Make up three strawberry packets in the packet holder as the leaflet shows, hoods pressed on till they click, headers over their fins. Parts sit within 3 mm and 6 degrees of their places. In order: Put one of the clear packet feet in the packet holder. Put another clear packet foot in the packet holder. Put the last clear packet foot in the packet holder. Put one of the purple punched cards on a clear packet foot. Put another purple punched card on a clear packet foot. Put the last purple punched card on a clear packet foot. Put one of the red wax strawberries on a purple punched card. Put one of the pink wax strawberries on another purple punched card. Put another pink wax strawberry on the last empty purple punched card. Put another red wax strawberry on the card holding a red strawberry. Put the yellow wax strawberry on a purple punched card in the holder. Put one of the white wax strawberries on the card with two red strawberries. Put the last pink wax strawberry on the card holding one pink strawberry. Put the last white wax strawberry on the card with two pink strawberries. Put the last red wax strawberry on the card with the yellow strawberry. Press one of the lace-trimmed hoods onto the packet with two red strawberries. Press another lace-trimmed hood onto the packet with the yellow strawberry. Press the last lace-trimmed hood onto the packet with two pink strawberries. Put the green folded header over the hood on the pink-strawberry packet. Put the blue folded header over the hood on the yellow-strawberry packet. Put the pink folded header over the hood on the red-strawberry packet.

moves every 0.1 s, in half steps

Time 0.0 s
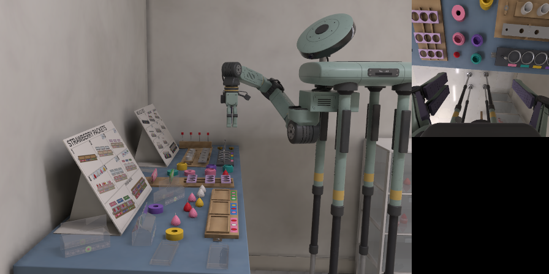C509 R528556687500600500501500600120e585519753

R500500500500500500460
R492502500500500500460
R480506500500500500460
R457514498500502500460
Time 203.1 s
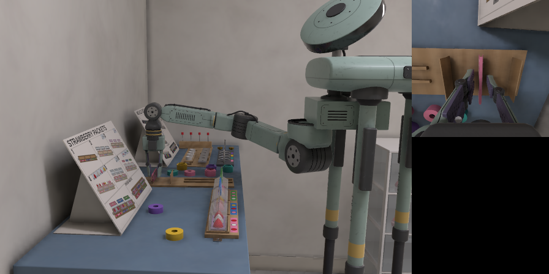C509 R448597636500600500400500502026e537549629

R500498500500500500474
hold
R500500500
hold
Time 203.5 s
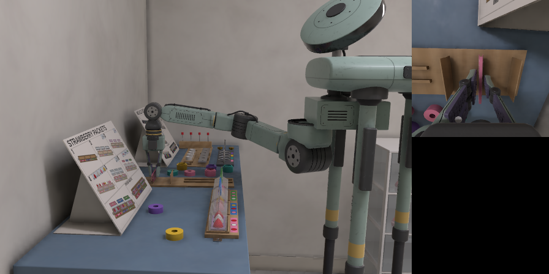C509 R448596636500600500400500502011e537549629

hold
hold
hold
hold
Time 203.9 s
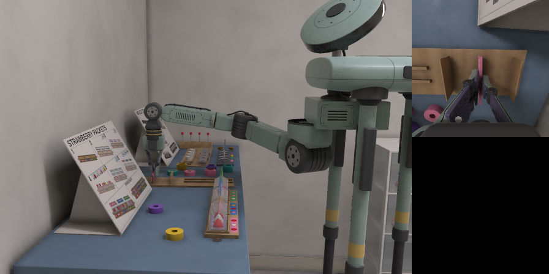C509 R448596636500600500400500502006e537549629

hold
hold
R500486500
R500468500e501478496
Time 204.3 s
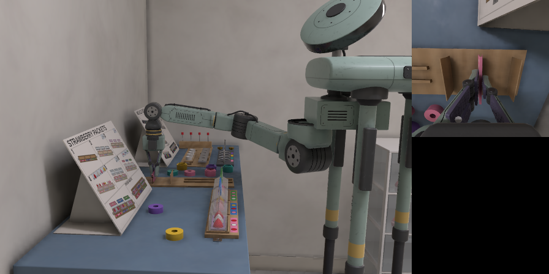C509 R448595636500600500400500502006e537549629

R502444498e496466493
R504428491e496462491
R516426468e509462496
R528438444e523468504
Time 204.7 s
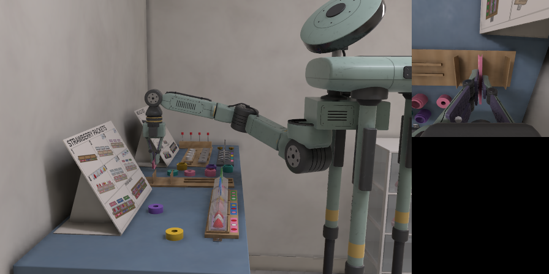C509 R450581633500600500400500502006e538541628

R538454425500502500500e533476510
R544472414e533486512
R549484407e529490511
R549490407e524492507
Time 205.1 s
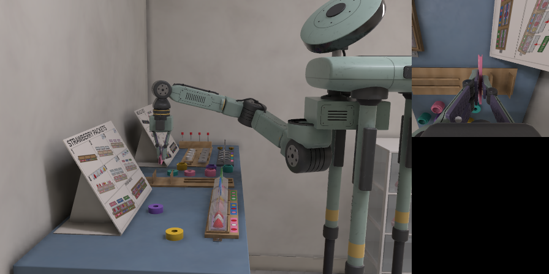C509 R459574615499600501400499503006e546537631

R548494405498502498500e517492505
R548496403e515492503
R546496405498502498500e508490500
R548498405e504488497
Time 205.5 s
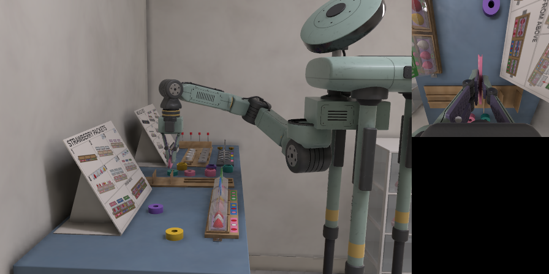C509 R470573594499600501400499504006e549534631

R548496405498502498500e499488496
R548496405e495486493
R548496403e490482490
R548496403498502498500e483480485
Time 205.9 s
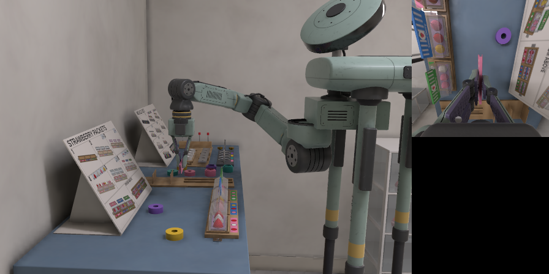C509 R480572574499600501400499505006e549531630

R548496403e478478482
R550496402e473476479
R548496405498502498500e470472473
R548496403e461474469
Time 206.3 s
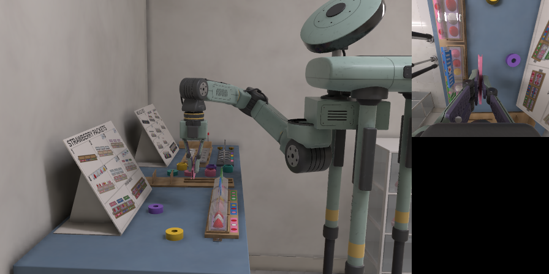C509 R491571553500600500400500506006e543524625

R546498405e443498469
R546498405e440498463
R547500407500502498500e434500456
R542502414e431504452
